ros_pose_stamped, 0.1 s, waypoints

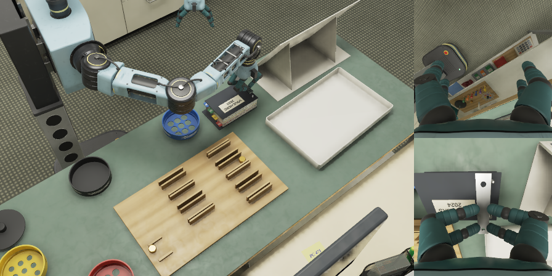R 559 -355 99, -1 0 -100, 99 13 -1, 9, tips 19 -12 109, 19 14 109, -19 13 109, -19 -12 109. L 570 49 107, 0 1 -100, 88 -48 0, 112, tips 19 72 127, 19 -72 127, -19 -72 127, -19 73 127. Base. Camera -91 -1235 1297, 28 51 -81, 87 -49 0
right_pose: {position: {x: 0.5588, y: -0.3546, z: 0.0986}, orientation: {x: -0.658, y: -0.753, z: 0.001, w: 0.004}}
right_gripper: {position: 0.0095}
right_thumb: {thumb_x: 0.0186, thumb_y: -0.0121, thumb_z: 0.1088}
right_index: {index_x: 0.0186, index_y: 0.0135, index_z: 0.1090}
right_middle: {middle_x: -0.0186, middle_y: 0.0133, middle_z: 0.1091}
right_ring: {ring_x: -0.0186, ring_y: -0.0123, ring_z: 0.1091}
left_pose: {position: {x: 0.5695, y: 0.0491, z: 0.1066}, orientation: {x: -0.861, y: -0.508, z: -0.002, w: 0.004}}
left_gripper: {position: 0.1117}
left_thumb: {thumb_x: 0.0189, thumb_y: 0.0721, thumb_z: 0.1270}
left_index: {index_x: 0.0186, index_y: -0.0724, index_z: 0.1274}
left_middle: {middle_x: -0.0186, middle_y: -0.0723, middle_z: 0.1273}
left_ring: {ring_x: -0.0186, ring_y: 0.0725, ring_z: 0.1270}
base: {forward: 0.0000, left: 0.0000, turn_left: 0.000}

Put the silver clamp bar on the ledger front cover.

right_pose: {position: {x: 0.5591, y: -0.3554, z: 0.0930}, orientation: {x: -0.659, y: -0.753, z: -0.001, w: 0.003}}
right_gripper: {position: 0.0000}
right_thumb: {thumb_x: 0.0186, thumb_y: -0.0092, thumb_z: 0.1071}
right_index: {index_x: 0.0186, index_y: 0.0086, index_z: 0.1062}
right_middle: {middle_x: -0.0186, middle_y: 0.0095, middle_z: 0.1060}
right_ring: {ring_x: -0.0186, ring_y: -0.0093, ring_z: 0.1076}
left_pose: {position: {x: 0.5698, y: 0.0497, z: 0.1063}, orientation: {x: -0.861, y: -0.508, z: -0.002, w: -0.001}}
left_thumb: {thumb_x: 0.0189, thumb_y: 0.0730, thumb_z: 0.1267}
left_index: {index_x: 0.0186, index_y: -0.0727, index_z: 0.1269}
left_middle: {middle_x: -0.0186, middle_y: -0.0725, middle_z: 0.1270}
left_ring: {ring_x: -0.0186, ring_y: 0.0725, ring_z: 0.1267}
